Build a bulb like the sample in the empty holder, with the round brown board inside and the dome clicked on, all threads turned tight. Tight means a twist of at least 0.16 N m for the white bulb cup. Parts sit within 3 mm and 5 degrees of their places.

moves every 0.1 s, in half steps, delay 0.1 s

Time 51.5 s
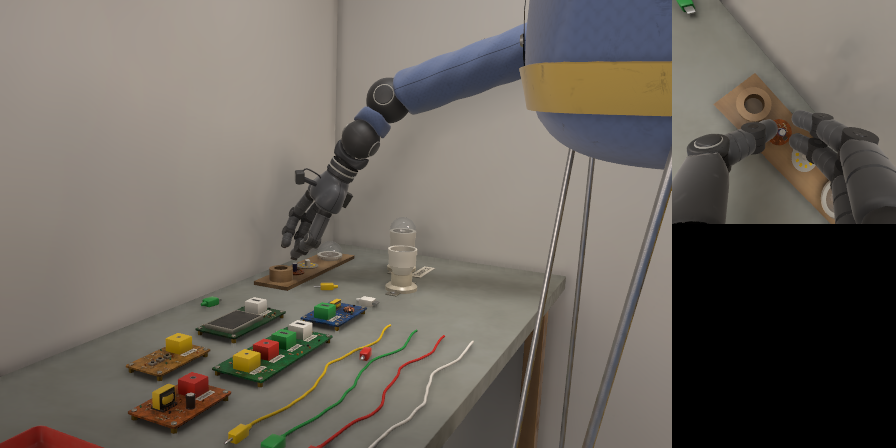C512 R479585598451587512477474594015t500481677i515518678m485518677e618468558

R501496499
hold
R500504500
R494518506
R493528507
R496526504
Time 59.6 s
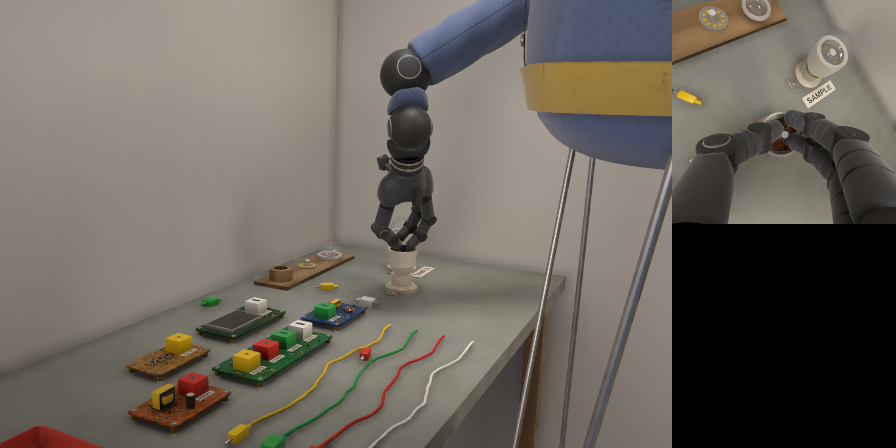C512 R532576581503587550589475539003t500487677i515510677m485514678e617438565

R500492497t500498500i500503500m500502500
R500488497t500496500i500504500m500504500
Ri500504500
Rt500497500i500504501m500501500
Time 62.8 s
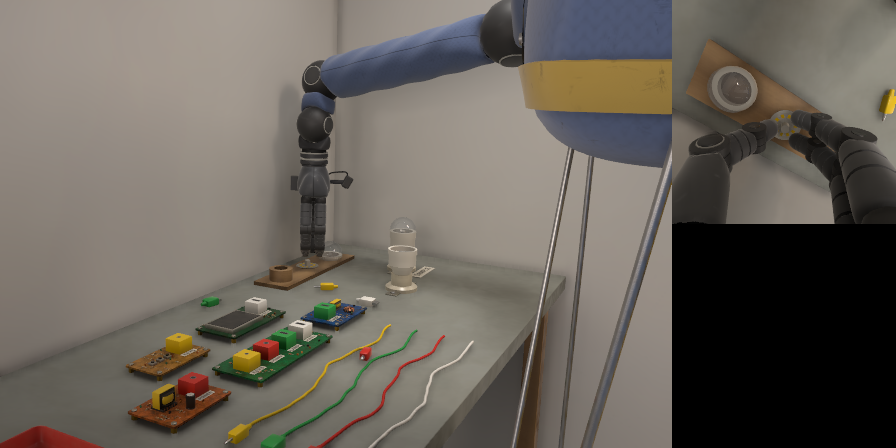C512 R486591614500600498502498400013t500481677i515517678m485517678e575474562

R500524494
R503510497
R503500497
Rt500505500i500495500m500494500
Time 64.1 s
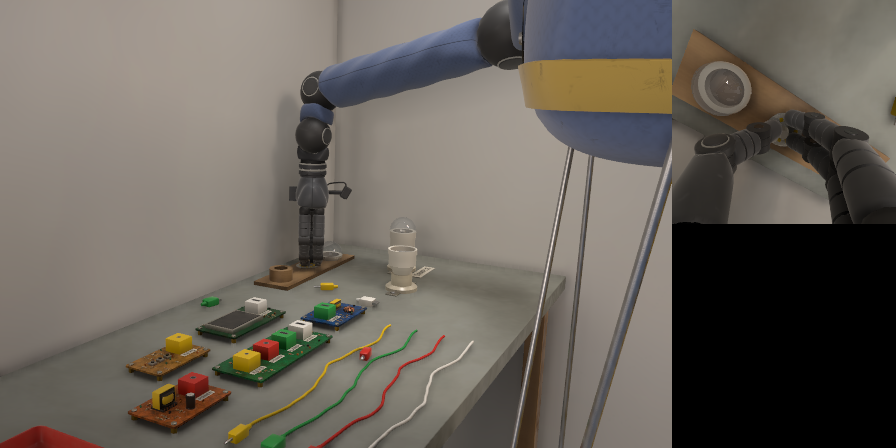C512 R486594614500600498502498400003t500486677i515510677m485513679e575476561

hold
hold
R503478494503492500500
R503458494504482499500
R507442493508466500500
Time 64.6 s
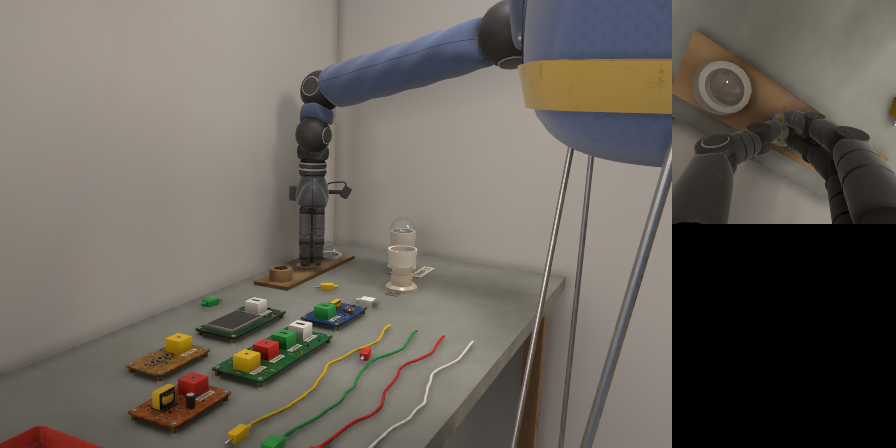C512 R486591614500600500507500400003t500487676i515510677m485513679e577473562

R512438486511452500500
R520440483511448500500
R523448481511446497500
R530456477510444496500
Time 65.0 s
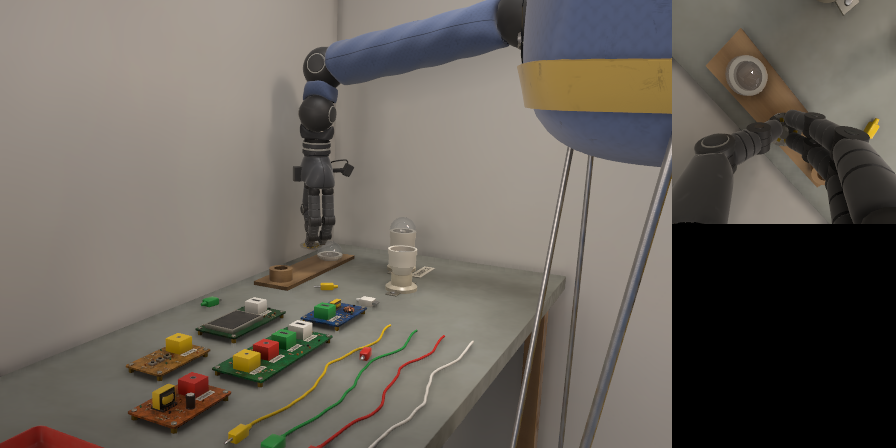C512 R488581612499600507537507407003t500487676i515510677m485513679e586466564

R536462471509444495500
R543470467510446493500
R548476463509444492500
R553482460506444492500
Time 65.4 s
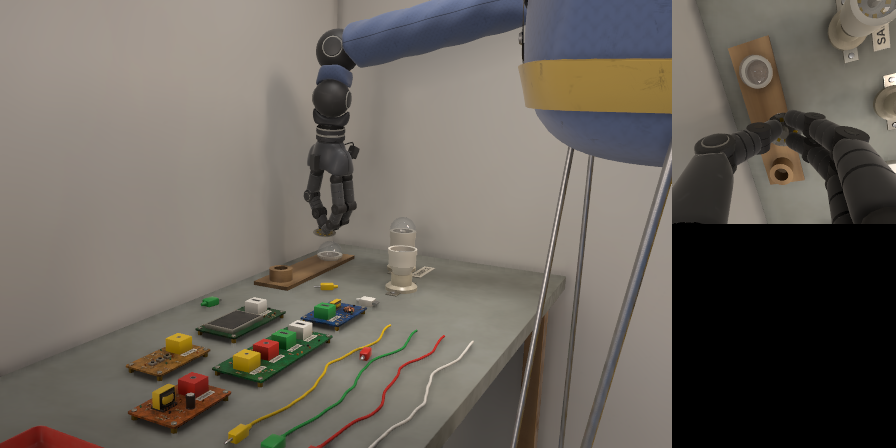C512 R497572606499599516576511436003t500487676i515510677m485513679e600452566

R559488458504446490500
R562492455505446487500
R562496452503444486500
R565498452502444487500
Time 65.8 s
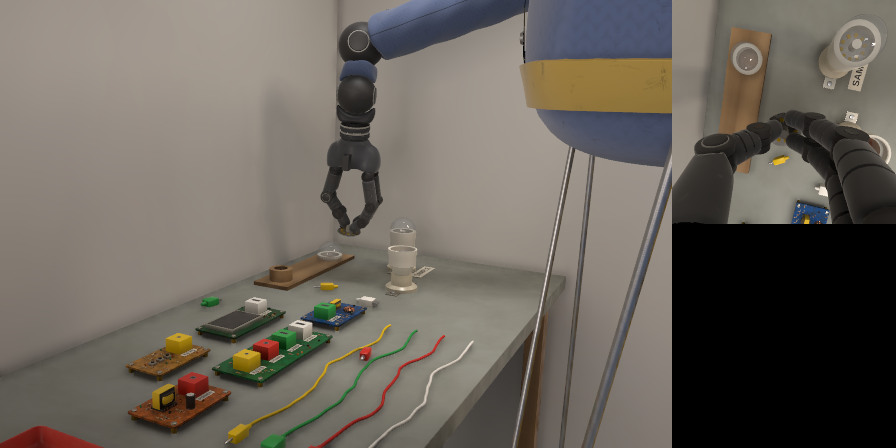C512 R510570597500598520597505475003t500487676i515510677m485513679e610440566

R566498453500446486500
R562498455499448484500
R558498459499450487500
R549500464497456489500
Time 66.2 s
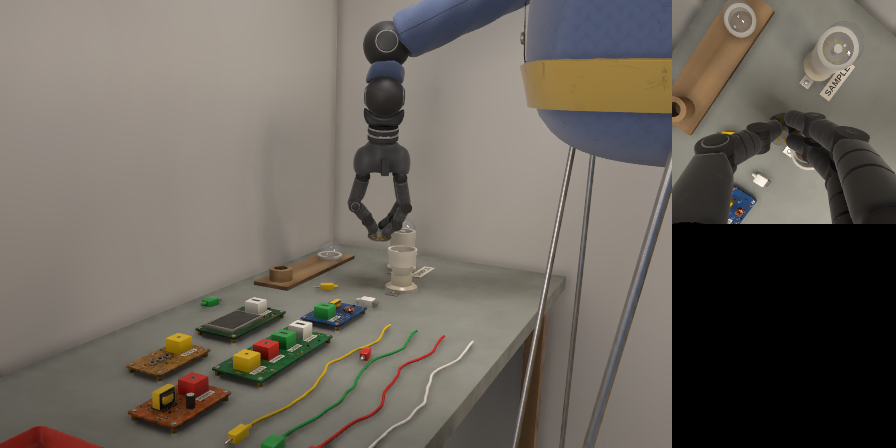C512 R523571588502598521599496512003t500487676i515510677m485513679e616431566

R537502473499466490500
R522506482499476493500
R512506489499484496500
R506504494
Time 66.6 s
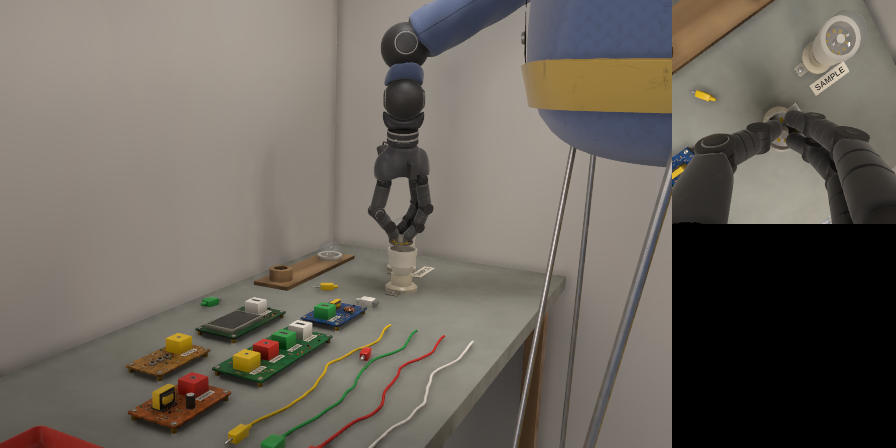C512 R531572582503598521591489540003t500487676i515510677m485513679e619425565

R503498497499498499500
hold
R500496497
hold
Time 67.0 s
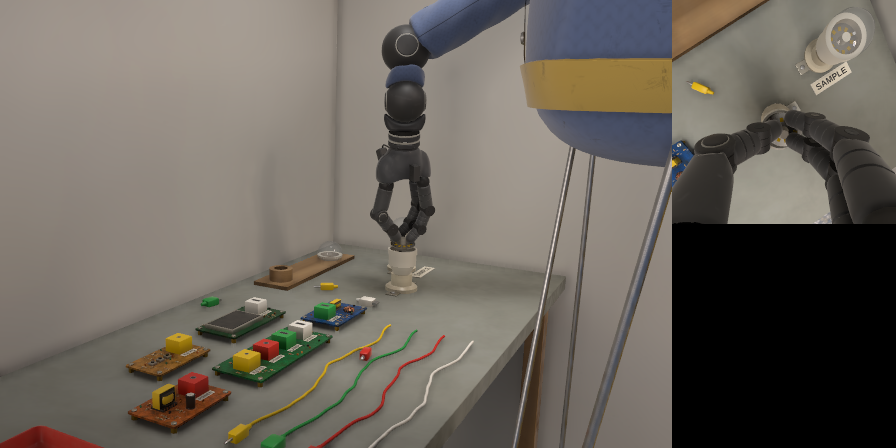C512 R532573582503598520590488542003t500487676i515510677m485513679e619426565

hold
hold
R499498496
hold
R500496497
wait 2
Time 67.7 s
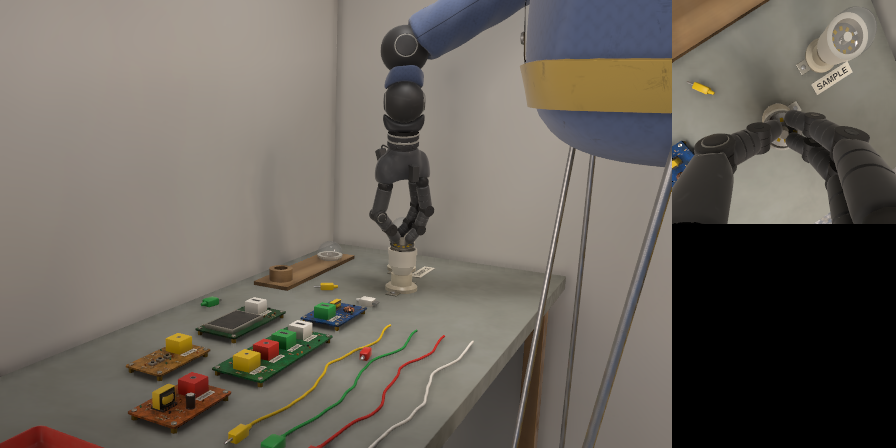C512 R531573582503598520590488542003t500487676i515510677m485513679e619426565

R503498494500494500500
R504502490500488500500
R503506492
R500508494501498501500
R499508496
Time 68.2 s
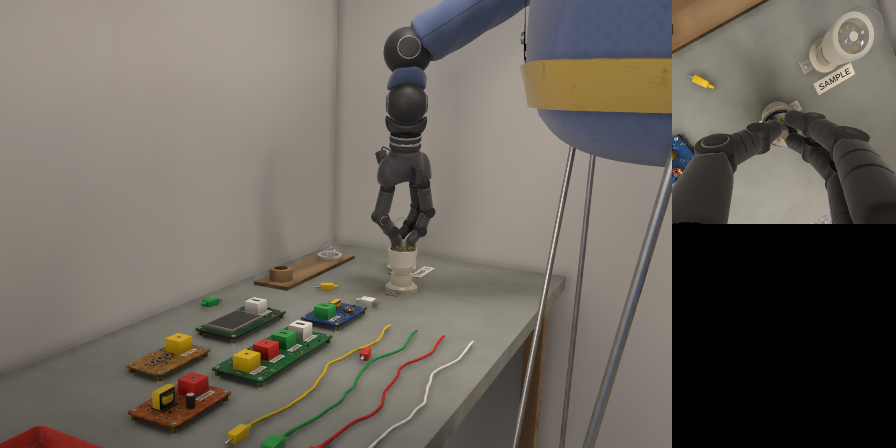C512 R532574581503598520588488547003t500487676i515510677m485513679e619426565

R502506496
R502504496
R500504497t500501500
Rm500499500
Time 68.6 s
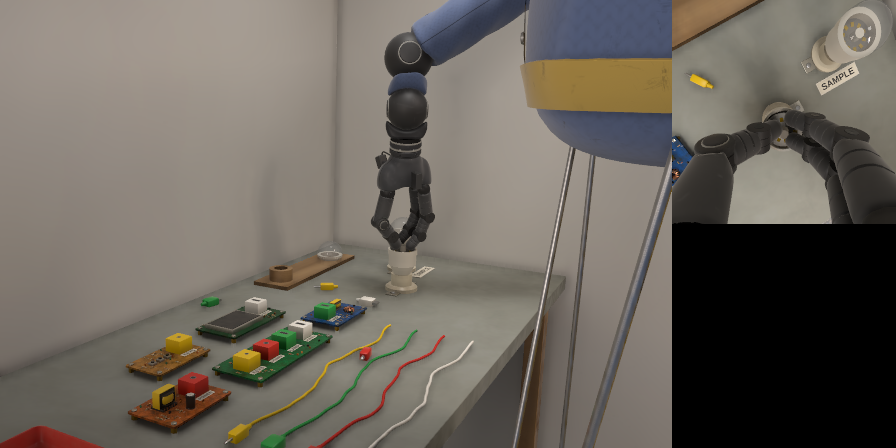C512 R532576581502598521588488547002t500487676i515510677m485513679e618427565

R502496496t500499500i500501500m500501500
R501488499t500497500i500502500m500503500
R501484499t500496500i500504500m500504500
Rt500492500i500509501m500508500
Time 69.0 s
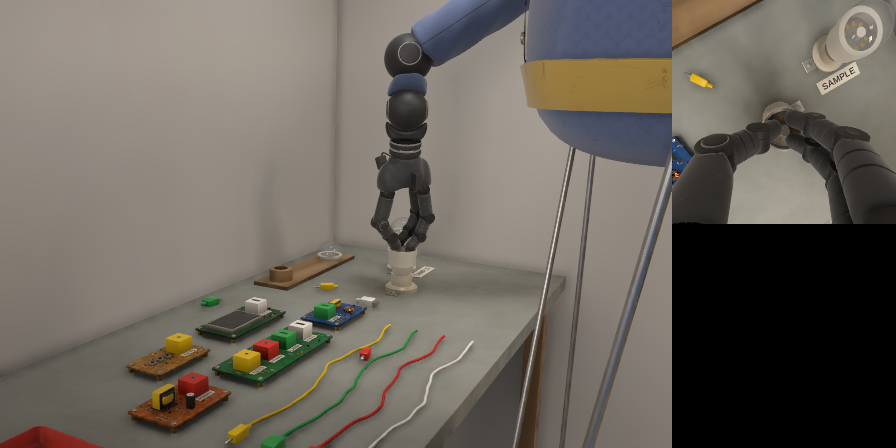C512 R532576581502598521588488547004t500486677i515511677m485514679e619427565

R500494497t500493500i500509501
R500496497i500507500m500504499
Ri500504500
R500494497
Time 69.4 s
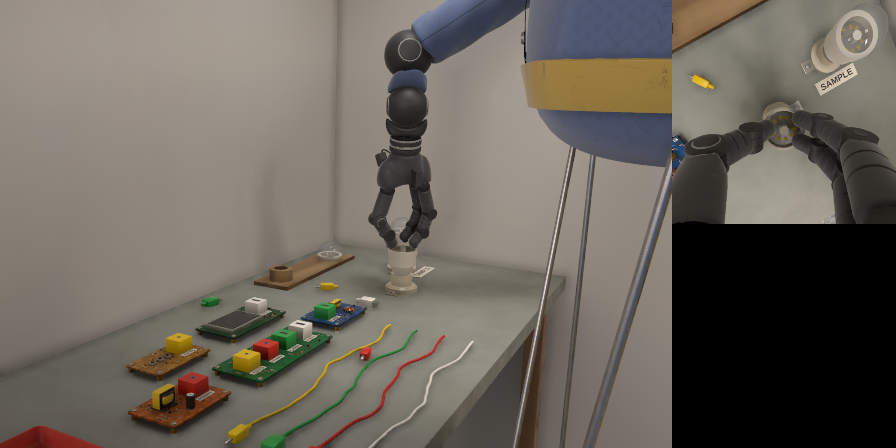C512 R532575581502598521588488547020t500478677i515520678m485521679e619426565

R499480499503500500500t500499500
R493468507506500503500t500496500i500504500m500504500
R478470532513498507500t500488500i500512500m500512500
R462480556520498512500t500480500i500520500m500520500
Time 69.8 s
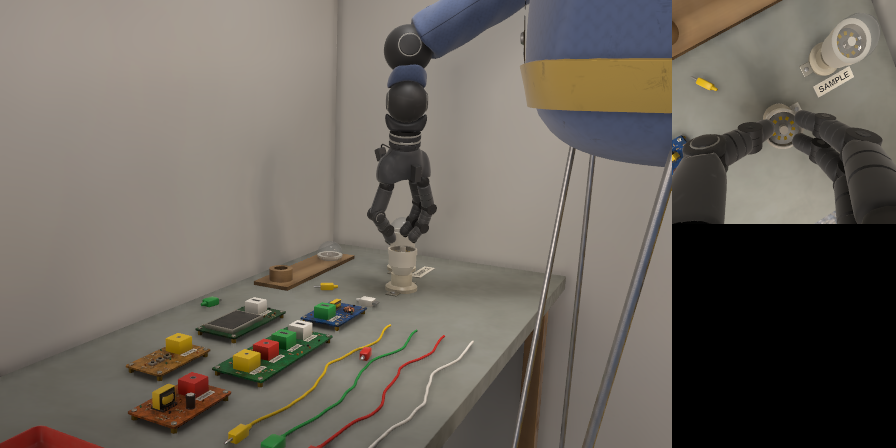C512 R531571582501597522588488547023t500476677i515522678m485522678e619424565

R446488577522498517500t500483500i500517500m500517500
R436492592522498517500
R433496600519498515500
R431500599514498514500
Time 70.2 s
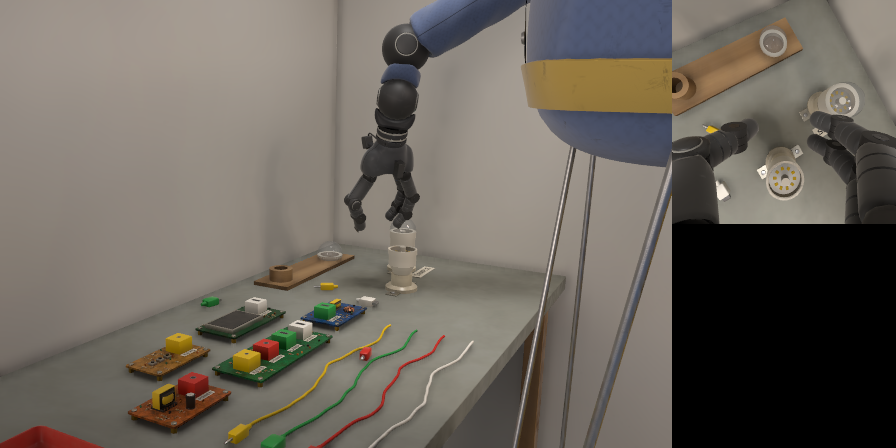C512 R517569602489592538588491547063t500457677i515542678m485542678e617429565

R431506599507498513500
R436514595501498510500
R447526578498498507500
R462536556496500504500
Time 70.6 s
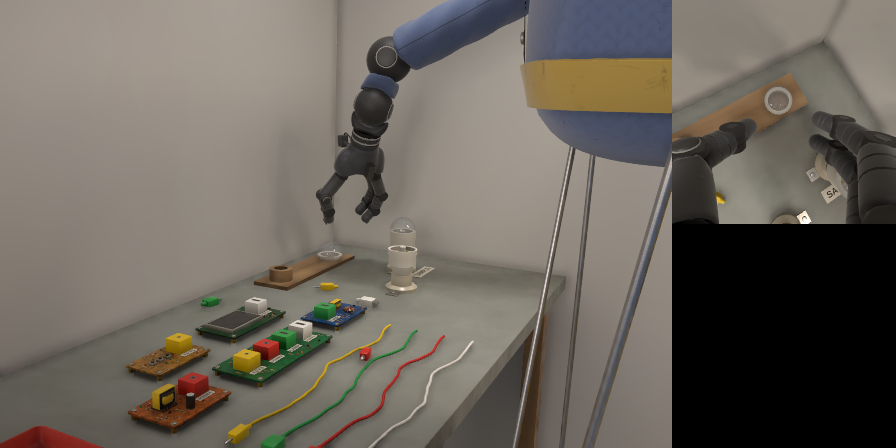C512 R502572624482590540588496547064t500456677i515542678m485542678e611441566

R478536529496500504500
R493530510497498503500
R501516499
R502502496
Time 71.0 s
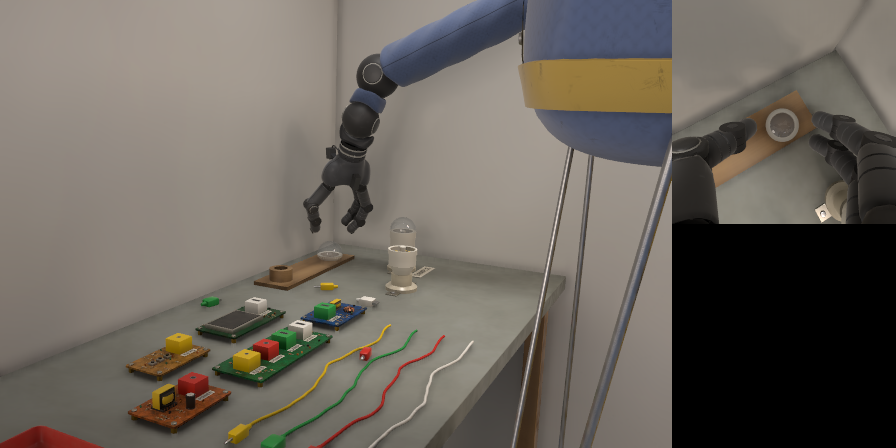C512 R498580630480591537588499548064t500456677i515542678m485542678e607448566

hold
hold
R497516497
R494534497500502503500
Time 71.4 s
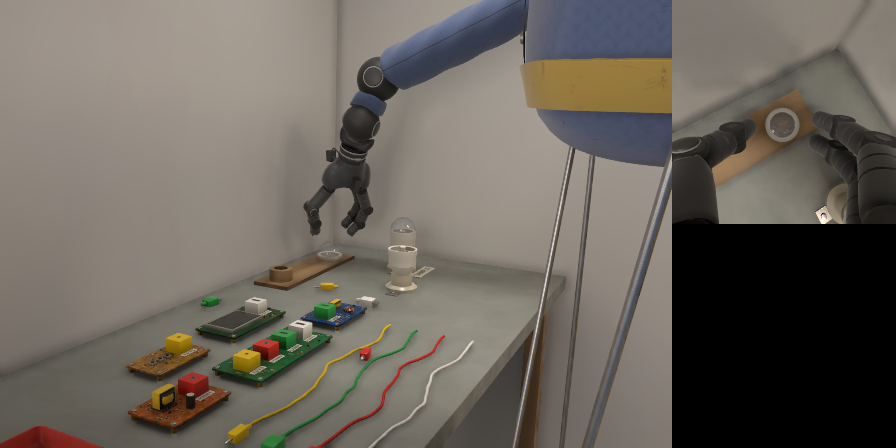C512 R498580630480591537588499548064t500456677i515542678m485542678e607448566

R496540496e482530498
R499536499
R499528496
R502520496
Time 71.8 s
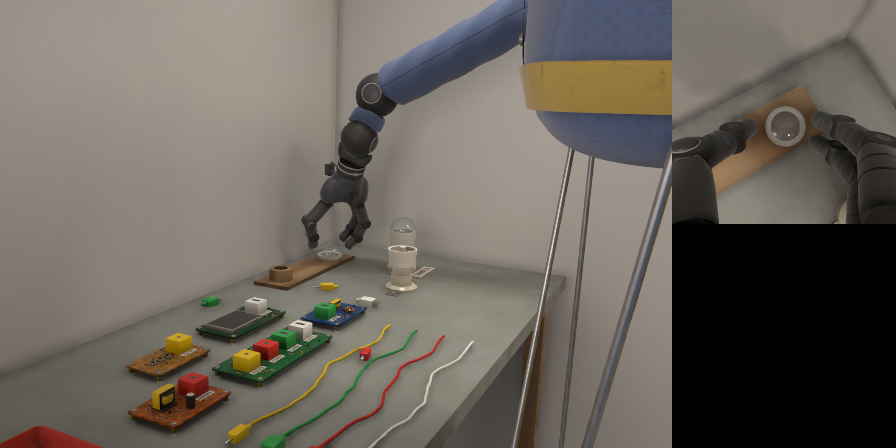C512 R496590630479591537588501548064t500456677i515542678m485542678e604454565

hold
R503498497
Rt500504500i500496500m500496500
Rt500507500i500494500m500494500
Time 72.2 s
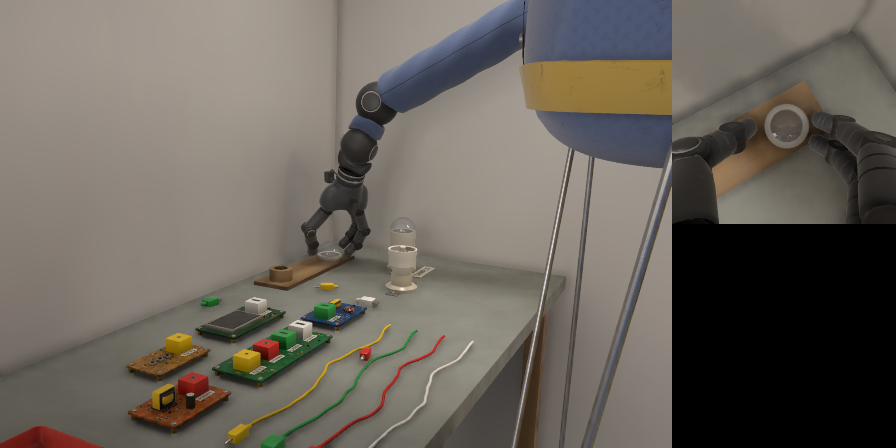C512 R497592630479591537588501548064t500456677i515542678m485542678e604455565

Rt500504500i500497500m500497500
Rt500503500i500497500m500497500
Rt500505500i500495500m500495500
hold
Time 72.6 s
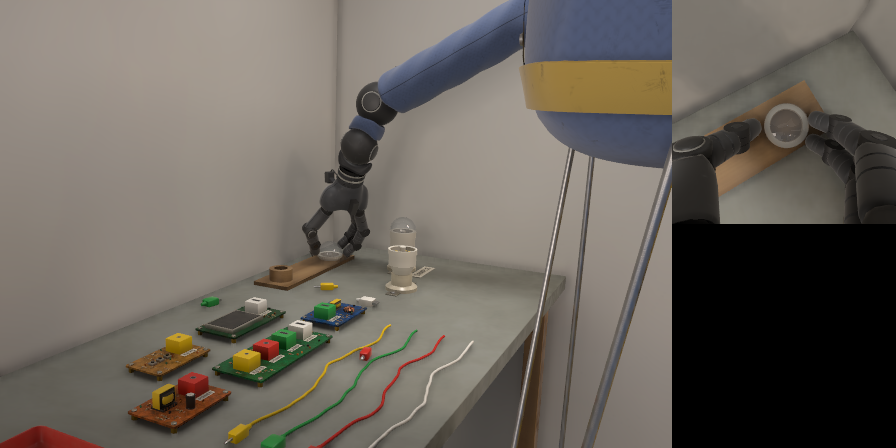C512 R497592630479591537588501548052t500463677i515537678m485537678e604455565

Rt500504500i500495500m500495500
Rt500503499i500498499m500498499
Rt500507498i500496499m500496499
Rt500509497i500494498m500494498
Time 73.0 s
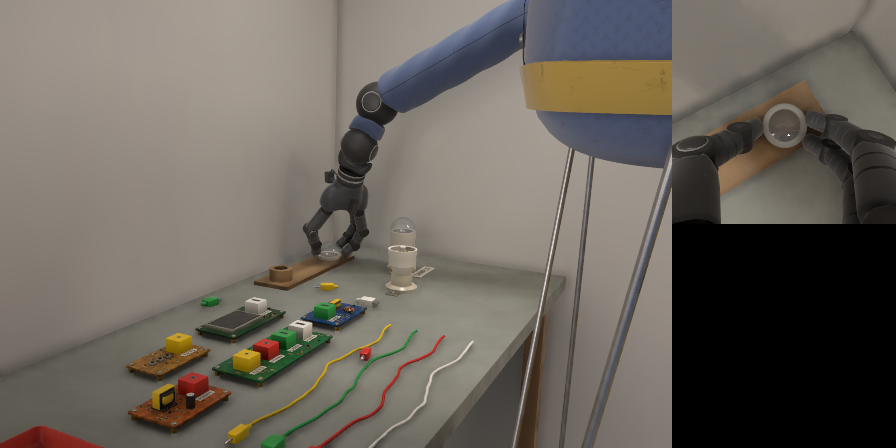C512 R497592630479591537588501548047t500465677i515534678m485534678e604455565

Rt500508498i500494499
Rt500508499i500493499m500493499
hold
Rt500508498
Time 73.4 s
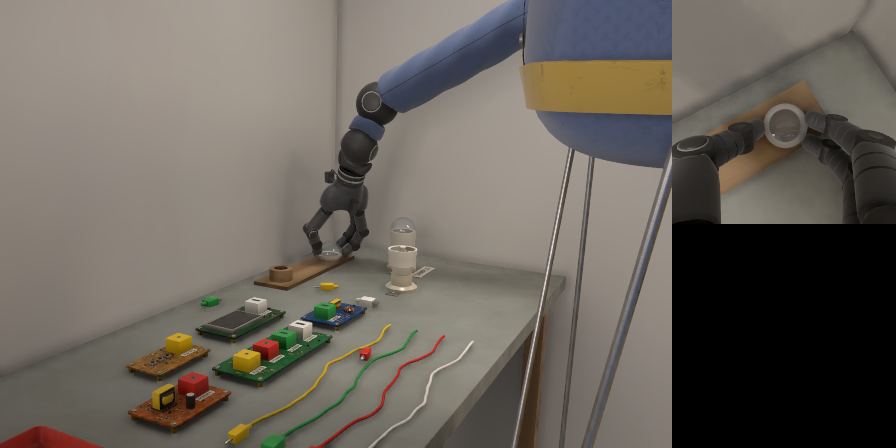C512 R497592630479591537588501548044t500467676i515533678m485533678e604455565

Rt500509498i500492499m500493499
R500492497t500511497i500491498m500492498
R500472497t500514496i500488497m500489497
R503448494
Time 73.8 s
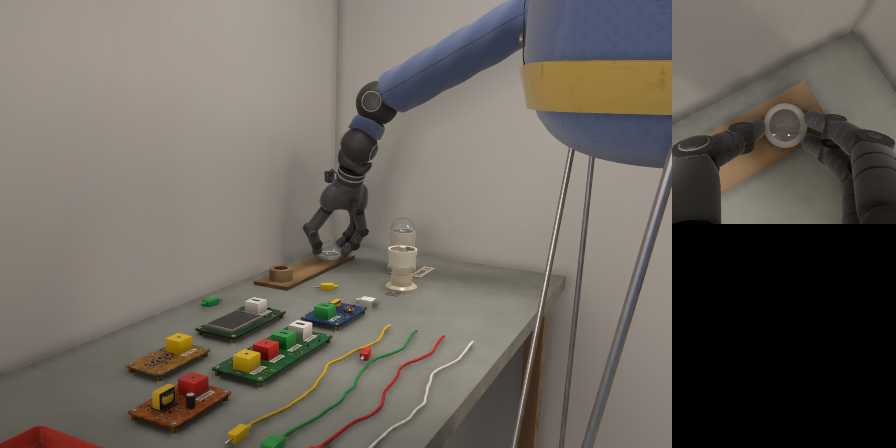C512 R497590629479591537588501548043t500467676i515533678m485532678e604454565

R513424482t500515496i500488497m500488497
R523412464
R539418446
R553438425
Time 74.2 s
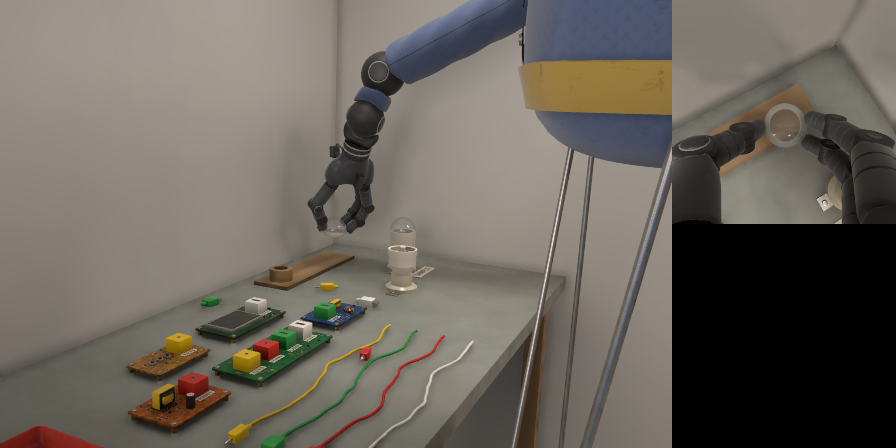C512 R502573623479590538588500547042t500468676i515533678m485532678e612439566

R557462418499498499500
R557482418
R557494418
R559498417
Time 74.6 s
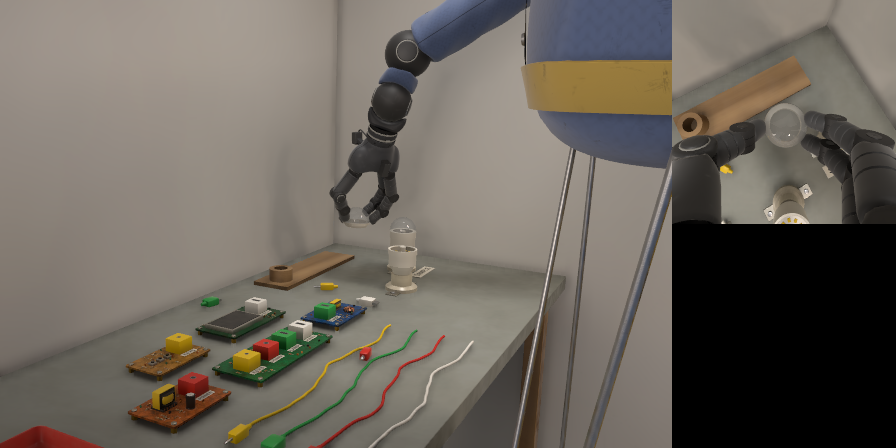C512 R514568605480590538588500548042t500468676i515533678m485532678e620423564

R560498415
R560500415
R553500425
R544502439
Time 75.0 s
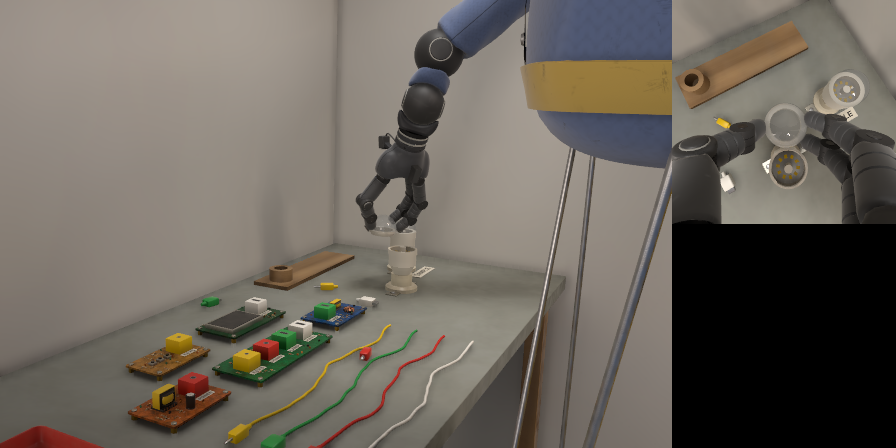C512 R526569589480590538588500548042t500468676i515533678m485532678e623414563

R529506458
R516510476
R509506489
hold
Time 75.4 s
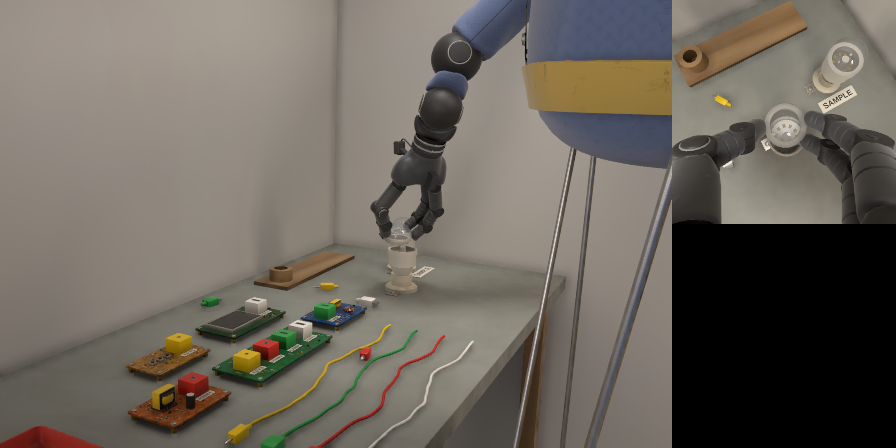C512 R531571581480591537588500548042t500468676i515533678m485532678e624410562

hold
hold
R507500487500500497500
R513506479502500496500
R509510483
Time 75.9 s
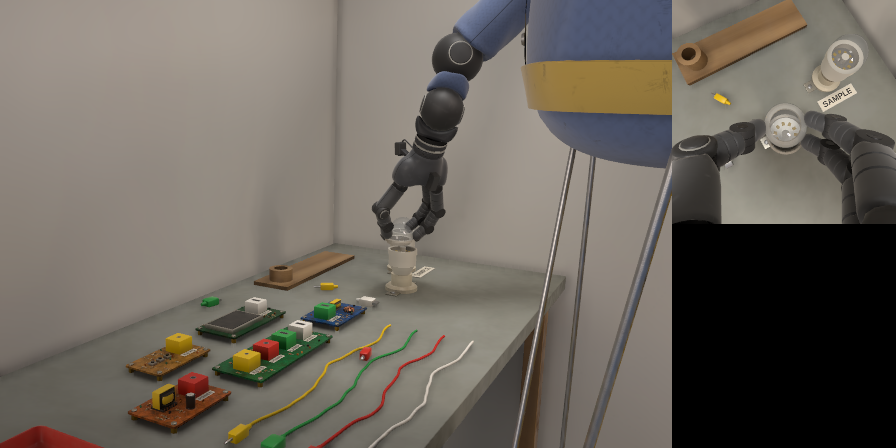C512 R532571580481591537588499548042t500468676i515533678m485532678e624410562

R504512490
R502514496
R501512499
R501512499
